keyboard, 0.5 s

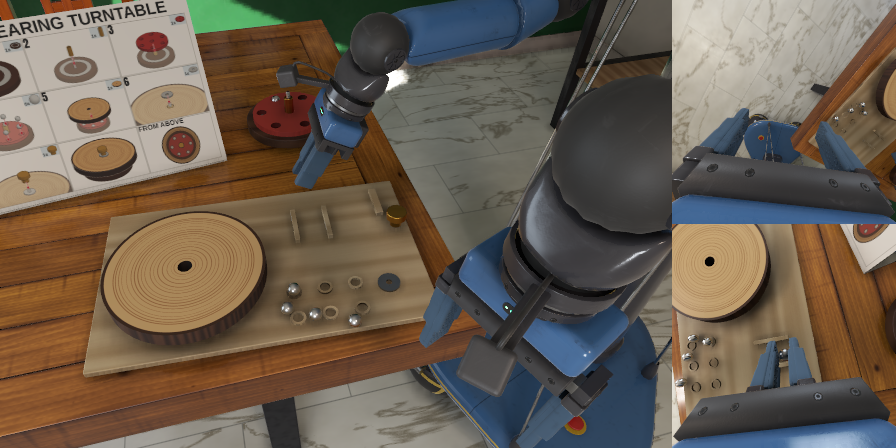R -52 491 604, -47 88 -8, -18 0 98, 17. L 114 373 203, -13 99 2, -62 -10 78, 94. Base. Camera 584, -1 70 71, 100 1 0

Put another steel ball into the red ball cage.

R> a21 r6 w117 e17 l1 x4
